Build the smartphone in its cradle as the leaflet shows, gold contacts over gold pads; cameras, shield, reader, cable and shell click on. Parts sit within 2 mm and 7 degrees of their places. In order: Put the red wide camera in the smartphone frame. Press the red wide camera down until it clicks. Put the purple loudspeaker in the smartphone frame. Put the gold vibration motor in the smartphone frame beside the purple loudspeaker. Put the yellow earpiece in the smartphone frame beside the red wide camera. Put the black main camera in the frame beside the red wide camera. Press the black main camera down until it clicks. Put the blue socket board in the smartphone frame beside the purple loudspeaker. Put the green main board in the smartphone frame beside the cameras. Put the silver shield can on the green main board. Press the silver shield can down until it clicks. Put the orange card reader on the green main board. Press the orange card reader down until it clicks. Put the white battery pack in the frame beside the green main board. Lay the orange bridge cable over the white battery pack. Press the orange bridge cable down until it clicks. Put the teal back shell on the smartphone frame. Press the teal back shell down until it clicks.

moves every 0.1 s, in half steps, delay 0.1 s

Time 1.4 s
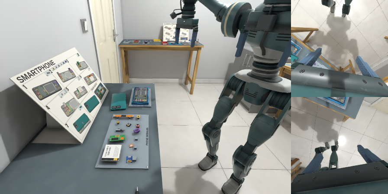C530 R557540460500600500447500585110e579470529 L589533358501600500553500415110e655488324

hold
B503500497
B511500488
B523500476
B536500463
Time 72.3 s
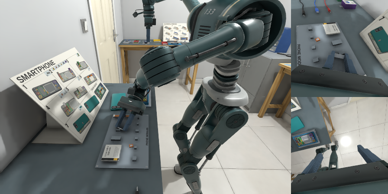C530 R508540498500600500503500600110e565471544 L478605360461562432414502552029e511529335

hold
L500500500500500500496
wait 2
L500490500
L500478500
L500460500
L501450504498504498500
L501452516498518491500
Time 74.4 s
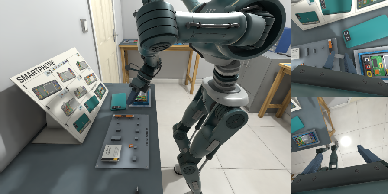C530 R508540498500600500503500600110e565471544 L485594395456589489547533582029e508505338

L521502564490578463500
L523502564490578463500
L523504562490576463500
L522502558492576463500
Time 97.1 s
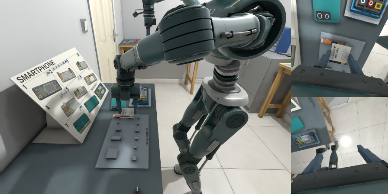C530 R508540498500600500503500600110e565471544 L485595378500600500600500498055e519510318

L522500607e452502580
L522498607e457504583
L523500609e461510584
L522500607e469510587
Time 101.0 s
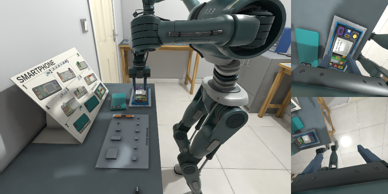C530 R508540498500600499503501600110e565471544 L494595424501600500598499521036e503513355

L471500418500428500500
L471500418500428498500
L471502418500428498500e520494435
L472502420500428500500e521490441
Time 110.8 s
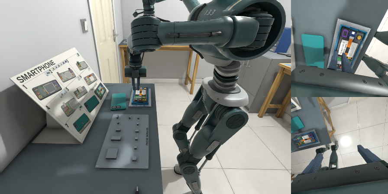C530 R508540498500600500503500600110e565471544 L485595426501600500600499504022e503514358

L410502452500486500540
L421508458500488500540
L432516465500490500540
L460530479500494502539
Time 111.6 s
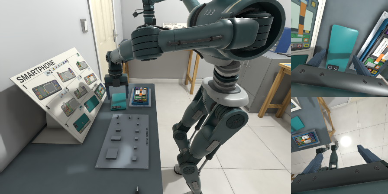C530 R508540498500600500503500600110e565471544 L466602416500600500599500514088e504520357

hold
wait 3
L500514500
L500526500
L502528500
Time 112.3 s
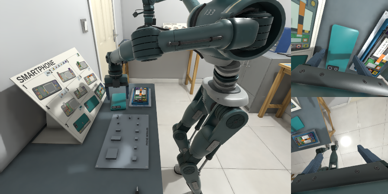C530 R508540498500600500503500600110e565471544 L466605416501600500599499514088e504522358

L500518500
L500510500
hold
L500502500
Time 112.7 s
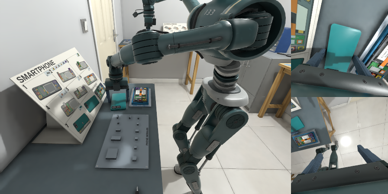C530 R508540498500600500503500600110e565471544 L466607416500600500599500514088e504523358

L500500500500502500487
hold
L500500500
hold
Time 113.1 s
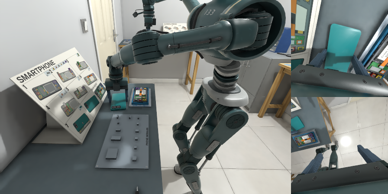C530 R508540498500600500503500600110e565471544 L466607416500600500599500513077e504523358

hold
L500500500500500500497
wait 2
L500490500
L500478500
L500460500
L506446501e498460489
L528442512500504500500
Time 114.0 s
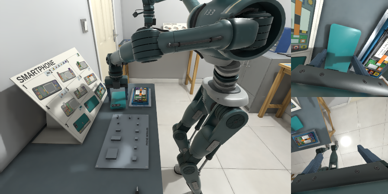C530 R508540498500600500503500600110e565471544 L466601416500600500599500513077e503518356

L558452525500508500500
L587474535500512500500
L599490542500514498500
L603502543500516498500
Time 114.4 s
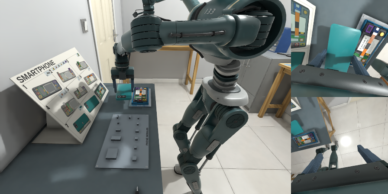C530 R508540498500600500503500600110e565471544 L480593422500600500600500507077e503513355

L594510539500514498500
L562526526500508498500
L530540513
L507530504
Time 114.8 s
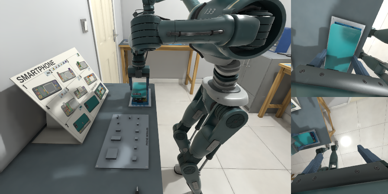C530 R508540498500600500503500600110e565471544 L496597428501600500600499499077e503515359

L502512500
hold
hold
hold
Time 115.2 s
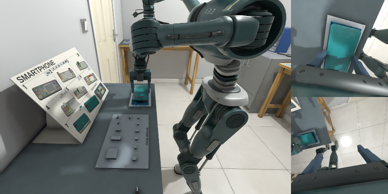C530 R508540498500600500503500600110e565471544 L496599429501600500600499499077e503516359

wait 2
L498506500500502500500
L498512500
L498512500
L500508500
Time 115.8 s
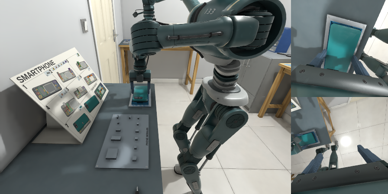C530 R508540498500600500503500600110e565471544 L496601428501600500600499498077e503517359

hold
hold
hold
L500502500
L500502500500500500506
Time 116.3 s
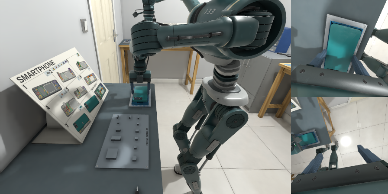C530 R508540498500600500503500600110e565471544 L496601429501600500600499498077e503517359

hold
hold
hold
L500494500
L500484498
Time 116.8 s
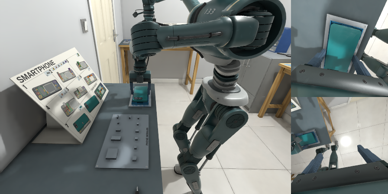C530 R508540498500600500503500600110e565471544 L496602429501600500600499498083e503517359

L500482498
L500488500
L500496502498500500500
hold
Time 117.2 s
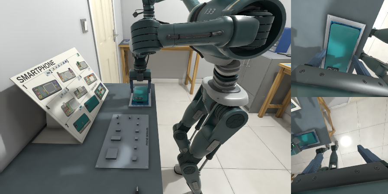C530 R508540498500600500503500600110e565471544 L496599428501600500600499498083e503516359

L500500500
hold
L500500500500500500477
hold
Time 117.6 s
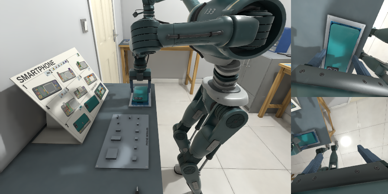C530 R508540498500600500503500600110e565471544 L496599428501600500600499498082e503516359

L500500500
hold
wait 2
L500502500
L500508500
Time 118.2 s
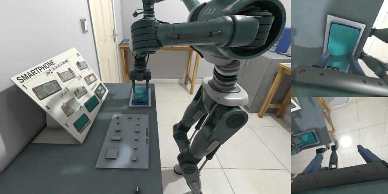C530 R508540498500600500503500600110e565471544 L496599428501600500600499498060e503516359

L500512500
L500516500
L500522500500500500500
L500530500
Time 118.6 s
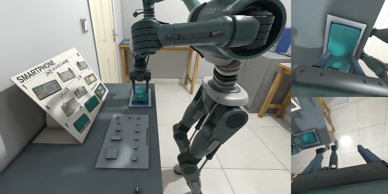C530 R508540498500600500503500600110e565471544 L496600428501600500600499498060e503516360

L500532500
L500532500
hold
hold
L500508500
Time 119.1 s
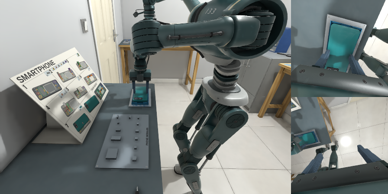C530 R508540498500600500503500600110e565471544 L496600428501600500600499498060e503517360

L500484500
L498450500
L500420500502500500540
L502404498500500500540e502438490
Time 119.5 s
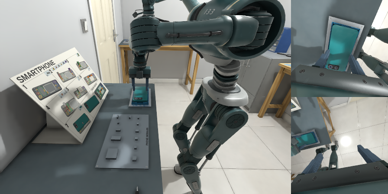C530 R508540498500600499503501600110e565471544 L496593428501600500600499498060e503514359

L500402500500500500540e504440493
L498414500500500500538
L500436498
L500466500
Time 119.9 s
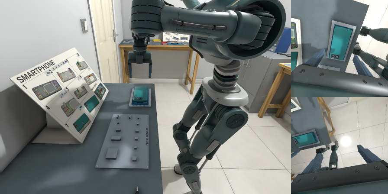C530 R508540498500600500503500600110e565471544 L496575428501600500600499498094e504503356

L500490502
L500500500
hold
hold
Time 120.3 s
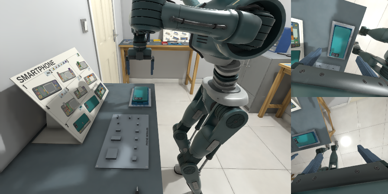C530 R508540498500600500503500600110e565471544 L496572428501600500600499498110e504501355

hold
hold
hold
hold
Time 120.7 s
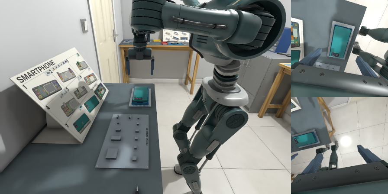C530 R508540498500600500503500600110e565471544 L496572428501600500600499498110e504501355

hold
hold
hold
hold
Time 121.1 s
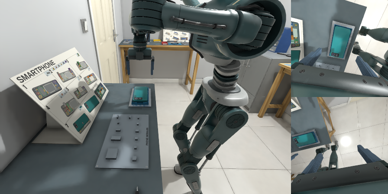C530 R508540498500600500503500600110e565471544 L496572428501600500600499498110e504501355

done
